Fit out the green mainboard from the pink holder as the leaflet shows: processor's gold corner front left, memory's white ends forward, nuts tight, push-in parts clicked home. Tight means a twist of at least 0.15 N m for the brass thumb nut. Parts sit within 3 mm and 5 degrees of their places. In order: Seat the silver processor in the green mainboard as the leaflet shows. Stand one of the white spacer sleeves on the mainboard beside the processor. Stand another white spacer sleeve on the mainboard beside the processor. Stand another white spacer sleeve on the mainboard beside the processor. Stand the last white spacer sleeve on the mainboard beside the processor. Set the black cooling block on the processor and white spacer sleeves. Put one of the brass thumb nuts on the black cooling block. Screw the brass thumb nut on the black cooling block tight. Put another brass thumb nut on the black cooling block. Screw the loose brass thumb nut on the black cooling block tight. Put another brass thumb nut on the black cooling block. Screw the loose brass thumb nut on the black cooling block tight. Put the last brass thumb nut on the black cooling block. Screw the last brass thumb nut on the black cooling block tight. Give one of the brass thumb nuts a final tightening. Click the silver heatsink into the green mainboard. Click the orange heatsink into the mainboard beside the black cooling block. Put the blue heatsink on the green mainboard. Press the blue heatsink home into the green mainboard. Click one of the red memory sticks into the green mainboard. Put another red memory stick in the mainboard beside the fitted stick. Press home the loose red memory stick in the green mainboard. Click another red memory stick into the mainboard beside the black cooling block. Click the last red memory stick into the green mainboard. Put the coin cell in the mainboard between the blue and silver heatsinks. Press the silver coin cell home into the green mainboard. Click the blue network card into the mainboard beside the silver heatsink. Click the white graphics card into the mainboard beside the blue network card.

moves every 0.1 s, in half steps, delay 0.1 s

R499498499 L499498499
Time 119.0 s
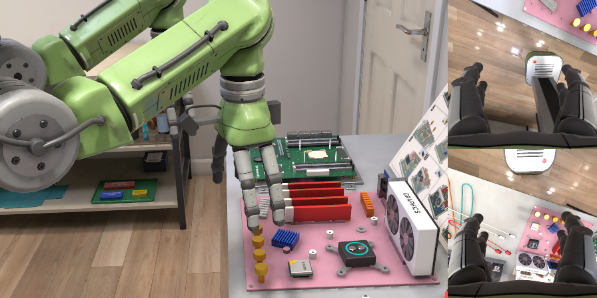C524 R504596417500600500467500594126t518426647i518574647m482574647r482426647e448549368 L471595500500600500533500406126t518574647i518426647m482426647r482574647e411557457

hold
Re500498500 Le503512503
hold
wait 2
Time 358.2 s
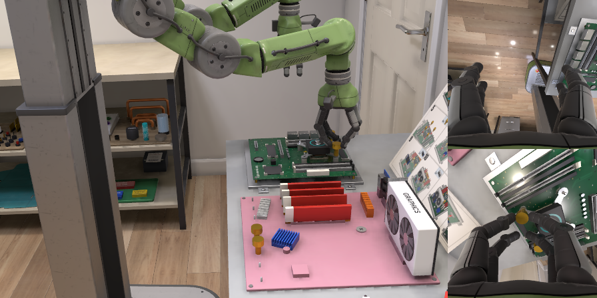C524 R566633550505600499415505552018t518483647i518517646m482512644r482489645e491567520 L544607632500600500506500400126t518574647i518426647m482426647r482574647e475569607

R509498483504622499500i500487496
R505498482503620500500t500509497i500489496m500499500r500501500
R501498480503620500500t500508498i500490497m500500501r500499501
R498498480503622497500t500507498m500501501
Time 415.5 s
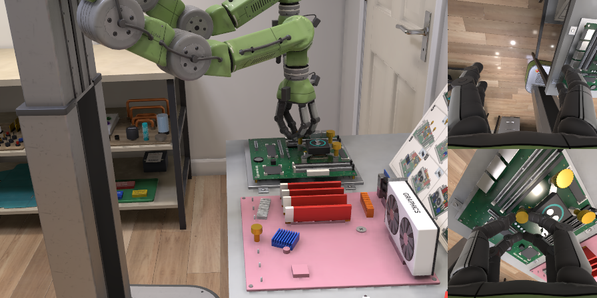C524 R541633562501600500567500426017t518484646i518516646m482507643r482494643e475568520 L544607632500600500506500400126t518574647i518426647m482426647r482574647e475570607

R492500515504620499500t500506498i500492497m500502501r500498501
R496500517503622500500t500505498i500494498m500503501r500497501
R499500517503622500500t500504498i500495498m500504501r500496501
R504500516504620499500t500503499i500496499m500504502r500496502
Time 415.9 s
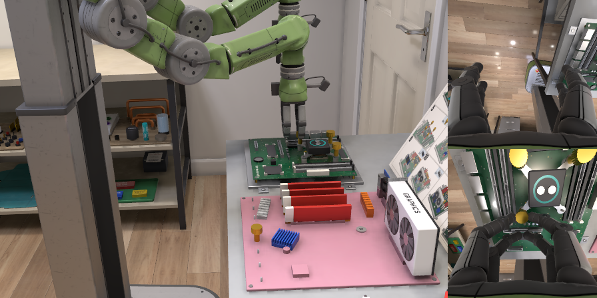C524 R539633566502600501487502401018t518483647i518517646m482509644r482491644e474571520 L544607632500600500506500400126t518574647i518426647m482426647r482574647e475570607

R507498513504620499500m500503501
R509498510503620500500t501506498i500492497m500498499r500502499
R514498509503620500500i500493498m500498499
R515498505503622497500r500502499
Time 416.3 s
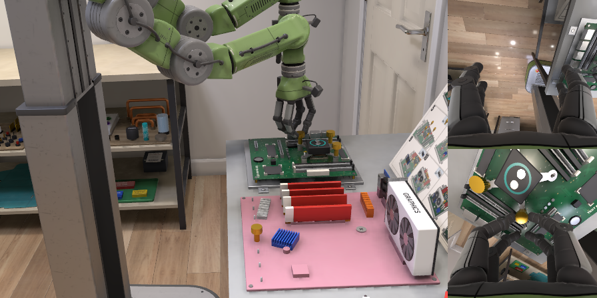C524 R541633569504600501417503445018t518483647i518516646m482511645r482490645e476572522 L544607632500600500506500400126t518574647i518426647m482426647r482574647e475570607

R517498501503620497500t500506498
R516498496504620499500
R516498494503620500500
R515500489503622500500m500501500r500499500
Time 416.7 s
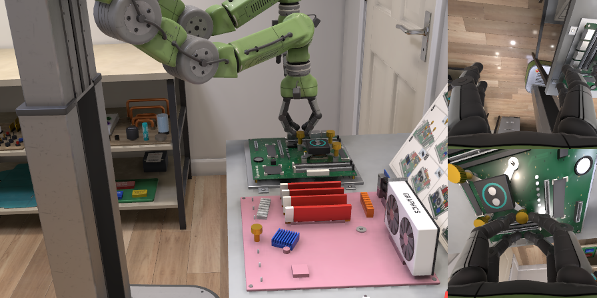C524 R545633570505600499404505527018t518483647i518517647m482510644r482491644e479572524 L544607632500600500506500400126t518574647i518426647m482426647r482574647e475570607

R512500486503622500500t500505498i500494498
R509498483503620497500
R507498480503620497500
R501498480504620499500t501506499i500491498m500498500r500501500
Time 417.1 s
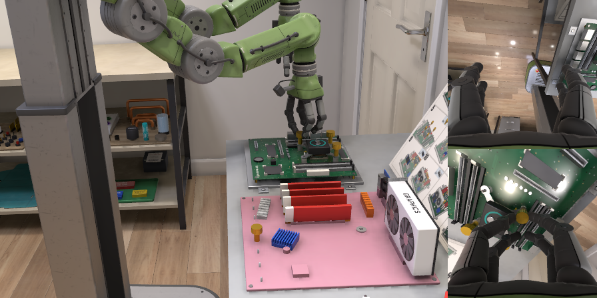C524 R548633567504600497459504591018t518484646i518517647m482511644r482490644e482572525 L544607632500600500506500400126t518574647i518426647m482426647r482574647e475570607

R498500480503618500500t501507498i500489497m500497499r500503499
R495500480503620500500m500497499
R491500481503620500500t500505498i500492497m500499500r500501500
R487500482504620499500t500504498i500494498m500503501r500497501
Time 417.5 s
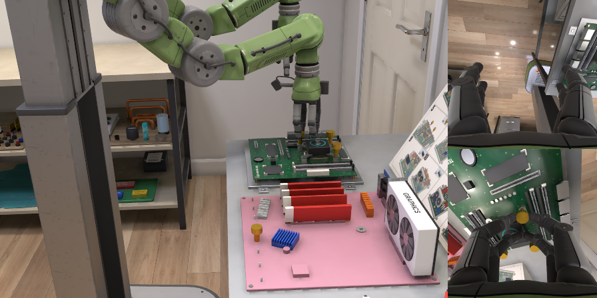C524 R548633563502600497542502591017t518484647i518517647m482508644r482492644e482573524 L544607632500600500506500400126t518574647i518426647m482426647r482574647e475570607

R484500485503620500500t500503499i500495499m500504502r500496502
R482500489503622500500t500502499m500504501r500496501
R482500492501612499500i500495499m500503501r500497501
R487500495501572499500i500496499m500503501r500497501
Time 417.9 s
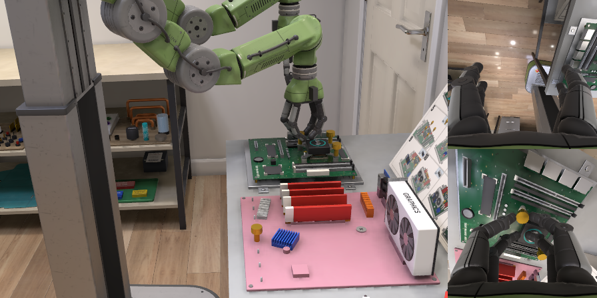C524 R545633561500600499596500528018t518483647i518518647m482512645r482488645e480575521 L544607632500600500506500400126t518574647i518426647m482426647r482574647e475570607

R494500497500528500500i500495498m500501500r500499500
R497500497500506500500t500504499i500492497m500497499r500503499
Rt500505499i500491497r500504499
Rt500507498i500490496m500495498r500505498
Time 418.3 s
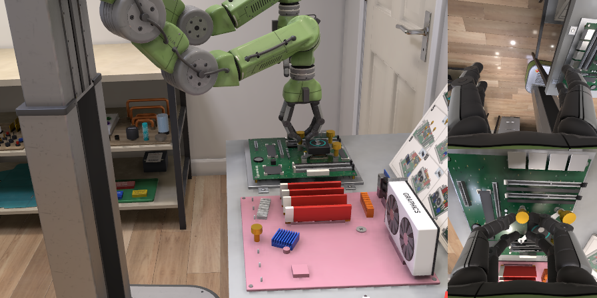C524 R544633561500600499600500506018t518484647i518517647m482512645r482489645e478576521 L544607632500600500506500400126t518574647i518426647m482426647r482574647e475570607

Rt500505498i500492497m500497499r500503499
Rt500501499i500497499m500501500r500499500
Rt500499500i500501500m500503501r500496501
R499498499t500498500i500501500m500504501r500495501
Rt500498500i500502500m500504501r500496501
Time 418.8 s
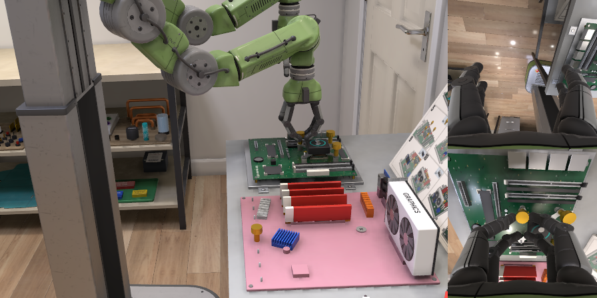C524 R544633561500600499600500506019t518483646i518518647m482510644r482490644e478576521 L544607632500600500506500400126t518574647i518426647m482426647r482574647e475570607

Rt500497500i500502500m500504501r500496501
Rt500496500i500504500m500507501r500493501
Ri500503500m500507501r500493501
Rm500506501r500494501
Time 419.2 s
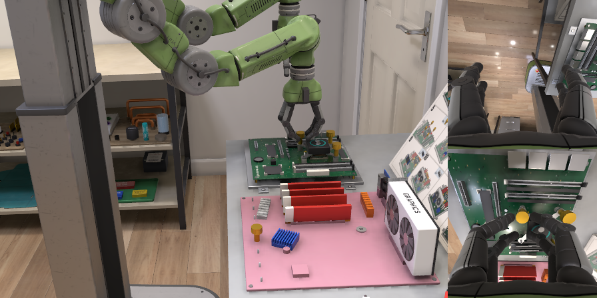C524 R544633561500600499600500506025t518480647i518521647m482516646r482484646e478576521 L544607632500600500506500400126t518574647i518426647m482426647r482574647e475570607

hold
R499498499500496500500m500502500r500498500
R501498499500476500500r500498500
R506498500500450500500m500501500
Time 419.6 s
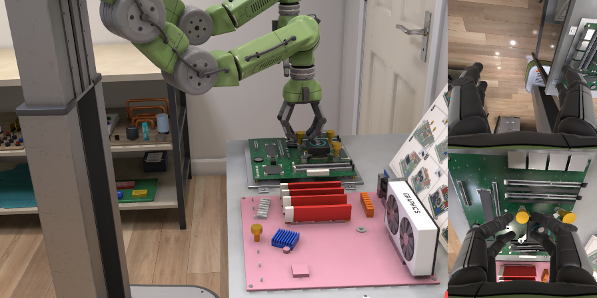C524 R544633561500600499600500507029t518478647i518523647m482521646r482479646e478576521 L544607632500600500506500400126t518574647i518426647m482426647r482574647e475570607

R510496502497418500500
R513494505497394500500
R512494510497382500500
R509496513497380500500
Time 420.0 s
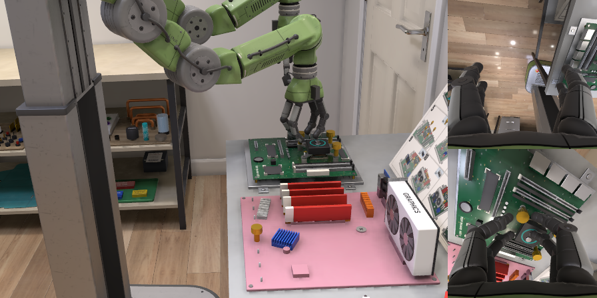C524 R546632561501600498582500557029t518478647i518523647m482522646r482477646e480575522 L544607632500600500506500400126t518574647i518426647m482426647r482574647e475570607

R506498516497380500500
R502498517497380500500
R498498515497380500500
R492500515496380501500
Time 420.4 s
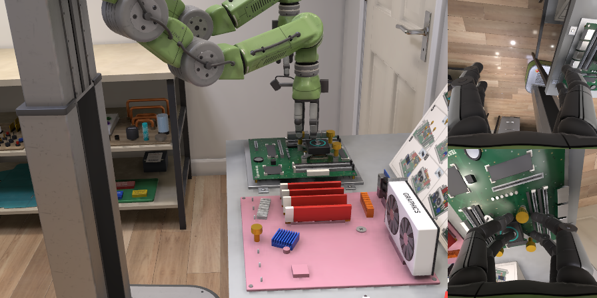C524 R548632565503600497511502599029t518478647i518523647m482522646r482477646e482573524 L544607632500600500506500400126t518574647i518426647m482426647r482574647e475570607

R491498514496380501500
R488498514497380500500
R485498511499380501500
R481500506499380501500
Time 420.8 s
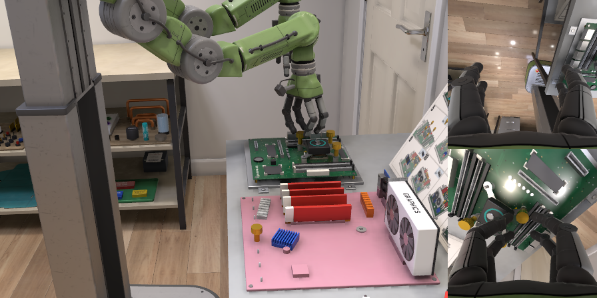C524 R547632568504600498432505573029t518478647i518523647m482522646r482477646e481572525 L544607632500600500506500400126t518574647i518426647m482426647r482574647e475570607

R481498503497380500500
R479500500497380500500
R480500496497380500500
R482500492497382500500
